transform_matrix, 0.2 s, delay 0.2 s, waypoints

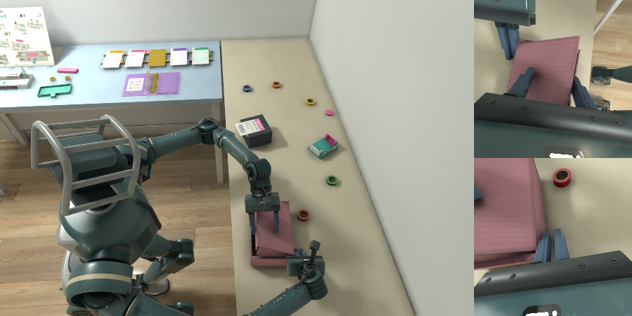R 616 -81 38, 4 74 -67, 100 -6 0, 8. L 504 -22 110, 7 -58 -81, -99 8 -14, 66. Base. Camera 373 -520 1090, 5 64 -77, 100 -8 0
right matrix: 0.043 0.998 0.042 0.616 0.670 -0.060 0.740 -0.081 0.741 -0.004 -0.672 0.038; gripper: 0.008
left matrix: -0.145 -0.987 0.069 0.504 -0.809 0.078 -0.582 -0.022 0.569 -0.140 -0.810 0.110; gripper: 0.066
base: 0.000 0.000 0.000

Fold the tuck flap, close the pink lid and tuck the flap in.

right matrix: 0.052 0.998 0.044 0.616 0.673 -0.067 0.737 -0.080 0.738 -0.009 -0.675 0.037; gripper: 0.009
left matrix: -0.199 -0.969 0.145 0.499 -0.805 0.077 -0.588 -0.022 0.559 -0.234 -0.796 0.093; gripper: 0.070
